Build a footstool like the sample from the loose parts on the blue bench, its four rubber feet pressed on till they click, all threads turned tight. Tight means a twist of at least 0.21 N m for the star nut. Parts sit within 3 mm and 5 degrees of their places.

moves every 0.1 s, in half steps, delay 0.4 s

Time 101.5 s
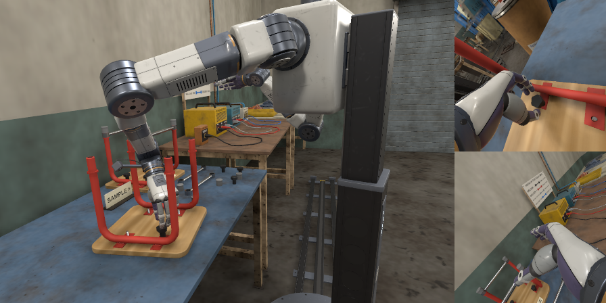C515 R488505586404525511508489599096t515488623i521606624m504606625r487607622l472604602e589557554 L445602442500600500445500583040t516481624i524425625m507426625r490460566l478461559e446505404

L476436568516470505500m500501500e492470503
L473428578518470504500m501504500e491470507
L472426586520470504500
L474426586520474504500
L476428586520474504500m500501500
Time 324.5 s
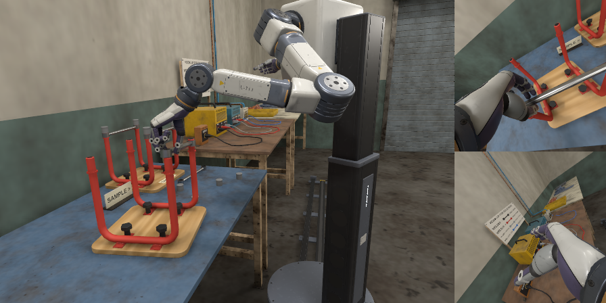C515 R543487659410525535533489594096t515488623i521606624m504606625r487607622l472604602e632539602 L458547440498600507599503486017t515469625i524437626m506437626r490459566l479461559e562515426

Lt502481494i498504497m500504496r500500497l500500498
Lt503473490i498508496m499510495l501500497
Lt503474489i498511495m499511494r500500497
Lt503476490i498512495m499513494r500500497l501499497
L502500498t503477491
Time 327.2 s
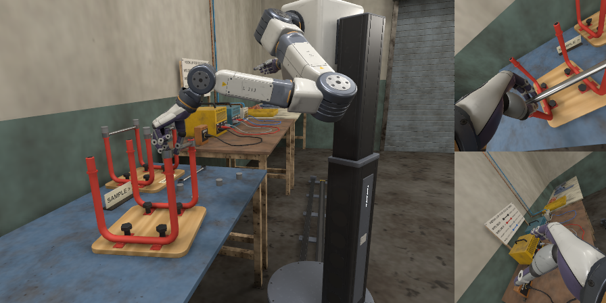C515 R543487659410525535533489594096t515488623i521606624m504606625r487607622l472604602e632539602 L459548439498600508599503486009t516466624i524441625m505441625r490457556l478459551e564515427

L498502498t500492498i499504499m500504499
Lt500501500i500499500m500499500
L500502498t500503500i501497500m500497500
Lt500504500i500495500m500495500
Lt500510500i500489500m500489500r500500503l500501502
Lt499508500m501491500r500501504l500502505
Li500494500r500502507l500501504
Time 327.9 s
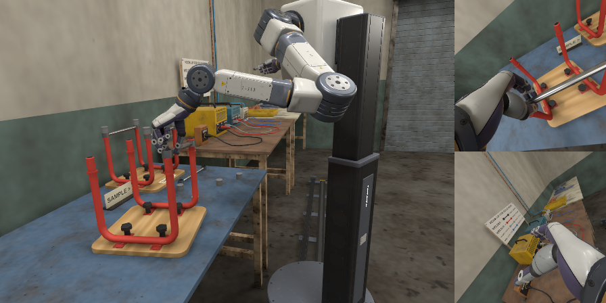C515 R543487659410525535533489594096t515488623i521606624m504606625r487607622l472604602e632539602 L459548439498600507599503486013t516468624i524440626m505440626r490457556l478459551e563515427

Lm501499500r500501504
Li499500500r500499504l501500502
Lr500500502
L500492500t500499500r500500502l500500502
L500482500l500500502
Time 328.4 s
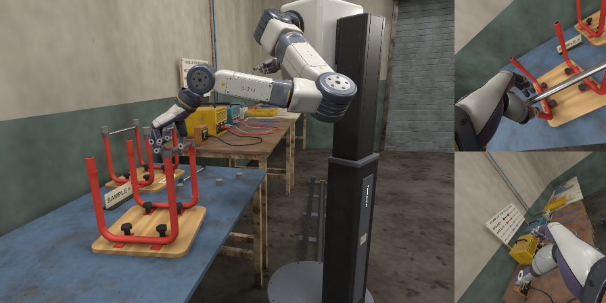C515 R543487659410525535533489594096t515488623i521606624m504606625r487607622l472604602e632539602 L459548439498600507599503486032t515477624i524429626m505430625r490458560l478460555e564515427

L500470500r500501502e492498495
L500464500e488508501
L500466502e486514505
L498474500l500501501e487512507
L498486500e492508503
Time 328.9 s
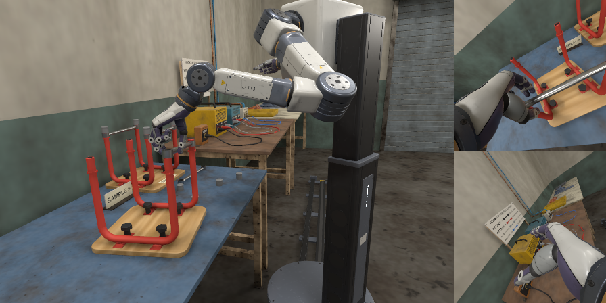C515 R543487659410525535533489594096t515488623i521606624m504606625r487607622l472604602e632539602 L459546439498600507599503486032t515477624i523429625m506430625r490459564l478460558e563515426

hold
Ll501500500
hold
hold
L500498500500504502500t500507500i500494500m500493500
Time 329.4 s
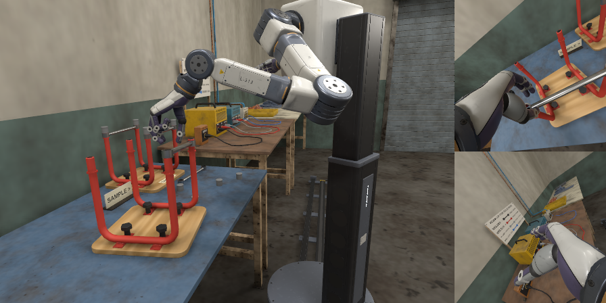C515 R543487659410525535533489594096t515488623i521606624m504606625r487607622l472604602e632539602 L458539439498600507599503486032t515476624i523429625m506430625r490460566l478461559e561517427

L500496502500510504500
L499494510497520508500
L498492518497528512500t500503500i500498500
L498492526495534514500
L495492532495534516500
L493494540492536517500
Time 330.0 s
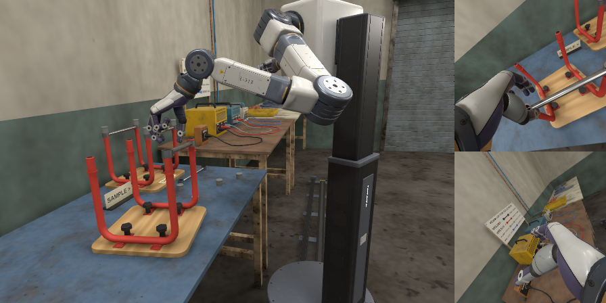C515 R543487659410525535533489594096t515488623i521606624m504606625r487607622l472604602e632540602 L458539440497600507599504483041t515481624i523425626m506425625r490460566l479461559e561517427

L492496543492536517500
L492496545490536517500
L492496545490536517500
L492496547488536517500
L492496549488536517500
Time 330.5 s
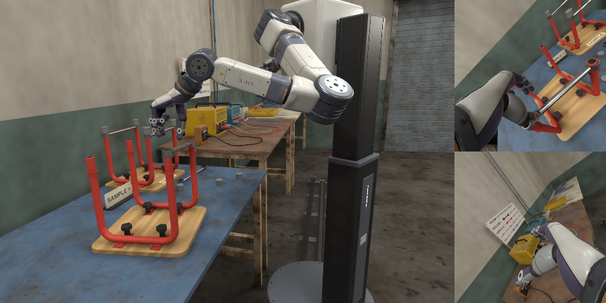C515 R543487659410525535533489594096t515488623i521606624m504606625r487607622l472604602e632540602 L457537446487599505589514456045t515484624i523423626m506423625r490460566l479461559e561517427

L490498551487536515500
L489498553487536515500
L489498553487536513500
L489498553487536513500
L489498553487536511500
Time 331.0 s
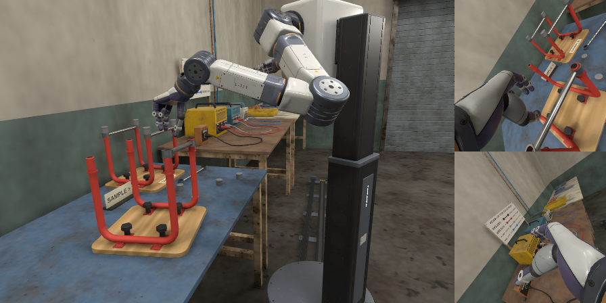C515 R543487659410525535533489594096t515488623i521606624m504606625r487607622l472604602e632540602 L454536459471596501565521427045t515484624i523423626m506423625r490460566l479461559e557518426

L489498555487536509500
L489496555485536509500
L489496555485538507500
L489496555488538505500
L487496553488538505500
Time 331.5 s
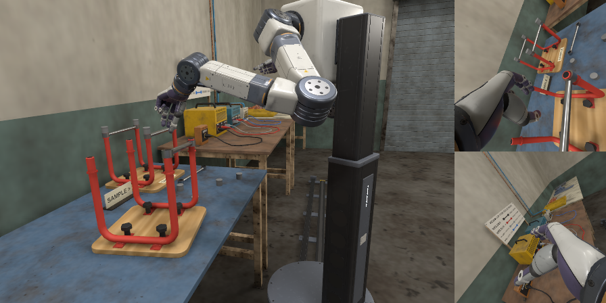C515 R543487659410525535533489594096t515488623i521606624m504606625r487607622l472604602e632540602 L451535472462592501540517410045t515484624i523423626m506423625r490460566l479461559e550517424

L487494553488538505500
L487494553488538503500
L487492553486538503500
L487490553486540503500
L490490551486538505500
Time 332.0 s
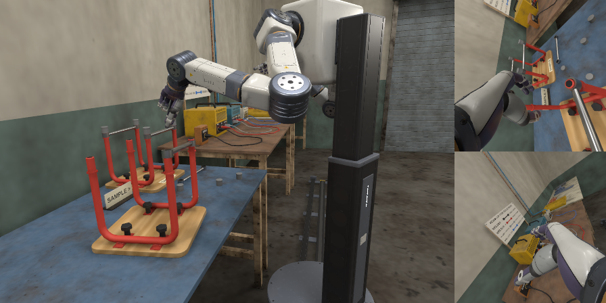C515 R543487659410525535533489594096t515488623i521606624m504606625r487607622l472604602e632540602 L448534487456590503504505400045t515484624i523423626m506423625r490460566l479461559e530512420

L490488549488538505500
L490488547488538505500
L490488543486538505500
L491490539486536505500
L493492532488532505500
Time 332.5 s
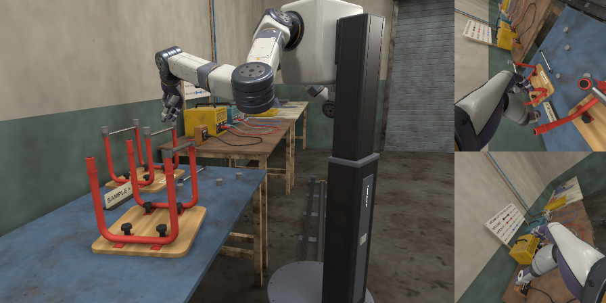C515 R542487659410525535533489594096t515488623i521606624m504606625r487607622l472604602e632540602 L445532499455589507473494404045t515484624i523423626m506423625r490460566l479461559e513506420

L496494520490524505500
L499498510494514503500
L500500502498506502500
L500500500
hold
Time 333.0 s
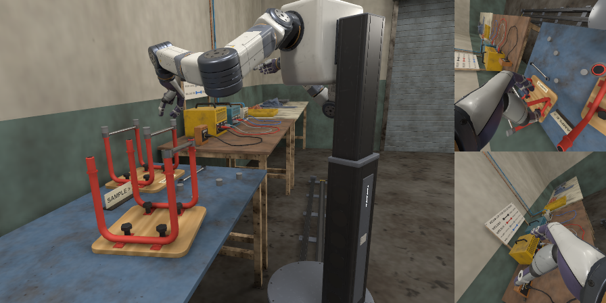C515 R542487659410525535533489594096t515488623i521606624m504606625r487607622l472604602e632540602 L443529510454588510445481419045t515484624i523423626m506423625r490460566l479461559e495496423

L500500500500500500500
hold
B498503498
B493510492
B487522484
L499500494 B481533476
